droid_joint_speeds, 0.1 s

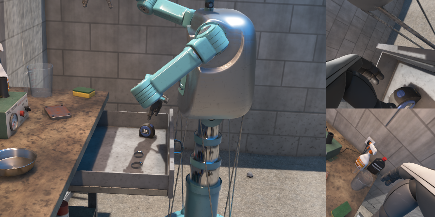R joints 105 30 -53 86 65 -109 44, 534 -190 599, 0 0 -100, 100 0 0, 96, tips 15 -12 123, 21 106 124, 4 106 125. L joints 55 18 -99 110 43 -46 -16, 260 -80 115, 24 -9 -97, 34 94 0, 55, tips 15 -12 124, 21 -82 125, 4 -81 125. Torso joints 385. Camera 214 1714 799, 0 -94 -34, -100 -2 5

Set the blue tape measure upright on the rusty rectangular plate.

[0.00, 0.00, 0.00, -0.01, 0.00, 0.00, 0.00, 0.00, 0.000, 0.000, 0.000, 0.000, 0.000, 0.000, 0.000, 0.000, 0.000, -0.01, 0.01, 0.00, 0.00, 0.00, 0.01, -0.01, 0.43, 0.000, 0.000, 0.000, 0.000, 0.000, 0.000, 0.000, 0.000, 0.000, 0.000]
